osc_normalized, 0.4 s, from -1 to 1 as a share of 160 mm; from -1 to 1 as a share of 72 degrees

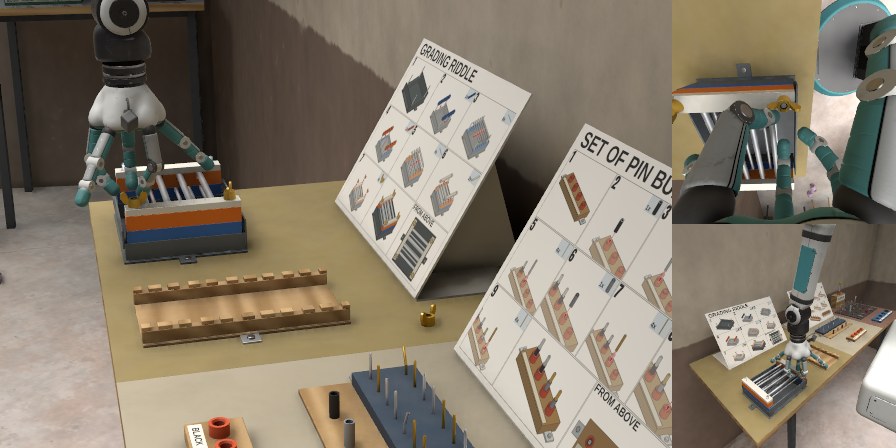R 434 -14 102, 0 0 -100, -45 89 0, 33, tips 0 -22 146, 113 -37 129, 16 21 147, -16 21 146, -113 -36 129. Base. Camera 145 -1547 578, 34 88 -33, 93 -37 -1

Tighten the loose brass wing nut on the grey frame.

[-0.193, -0.139, -0.009, -0.005, -0.004, 0.148, 0.54, 0.000, -0.013, -0.001, 0.000, 0.000, 0.000, 0.000, 0.000, 0.000, 0.000, 0.000, 0.000, 0.000, 0.000, 0.000, 0.000, 0.000, 0.000]
